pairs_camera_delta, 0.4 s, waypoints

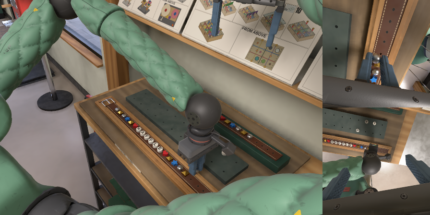R 176 -159 593, -1 80 59, 88 29 -37, 110. L 100 175 782, -1 80 60, -79 36 -50, 17. Camera 683, 1 -80 -59

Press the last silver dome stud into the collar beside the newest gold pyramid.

R: position x=+0 y=+0 z=+0 rotation rx=+0.0 ry=+0.0 rz=-0.1 | L: position x=-11 y=+6 z=-1 rotation rx=-0.1 ry=-0.1 rz=+0.1 grip=-17
